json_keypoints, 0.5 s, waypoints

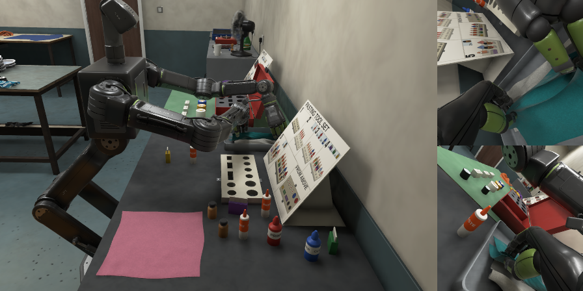R 486 154 51, 15 26 -95, -3 97 25, 3, tips 15 43 122, 21 60 124, 4 61 125, -12 58 121, -28 60 109. L 662 157 50, 34 26 -91, -8 97 24, 2, tips 16 -42 123, 21 -59 125, 4 -59 125, -12 -57 122, -27 -59 109. Base. Camera 367 -1126 620, 2 90 -44, 100 -2 2
{"right": {"points": [467.7, 123.2, 165.3, 486.6, 142.8, 47.9, 485.9, 165.0, 53.7], "thumb": [15.5, 42.6, 121.5], "index": [20.8, 59.8, 124.3], "middle": [4.3, 61.4, 124.5], "ring": [-12.4, 57.8, 121.5], "little": [-27.6, 59.7, 109.5]}, "left": {"points": [622.1, 126.7, 158.5, 661.5, 167.9, 52.4, 663.3, 146.9, 47.1], "thumb": [16.0, -42.1, 122.7], "index": [20.7, -59.0, 124.8], "middle": [4.1, -58.8, 125.2], "ring": [-12.2, -57.0, 122.0], "little": [-27.4, -59.0, 109.5]}, "base": [0.0, 0.0, 0.000]}

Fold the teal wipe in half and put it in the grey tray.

{"right": {"points": [467.8, 118.8, 168.1, 487.1, 125.2, 47.2, 485.6, 173.8, 60.0], "thumb": [15.4, 23.0, 124.3], "index": [20.8, 70.4, 125.7], "middle": [4.3, 69.8, 125.7], "ring": [-12.4, 70.1, 121.4], "little": [-27.6, 72.8, 109.5]}, "left": {"points": [622.7, 123.0, 161.3, 661.0, 177.6, 58.5, 665.0, 129.9, 46.5], "thumb": [15.1, -23.7, 124.4], "index": [20.7, -70.1, 125.6], "middle": [3.9, -70.3, 125.3], "ring": [-12.3, -70.8, 122.0], "little": [-27.5, -72.1, 109.5]}, "base": [0.1, 0.0, 0.000]}
